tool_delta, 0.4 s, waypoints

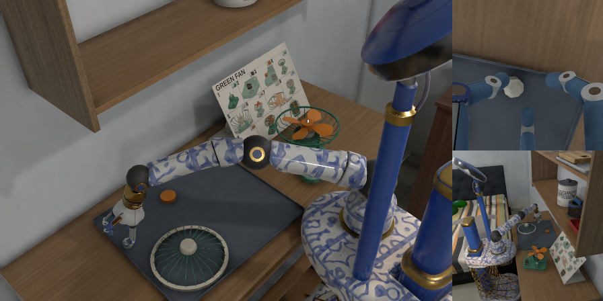R -367 1133 944, -37 93 0, -47 -19 86, 50, tips 0 -33 147, 29 17 147, -28 16 147. Base. Camera 1190, -3 65 76, 100 4 0

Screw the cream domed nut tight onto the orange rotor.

R490494529501499500499t500500500i500500500m500500500 B500500500
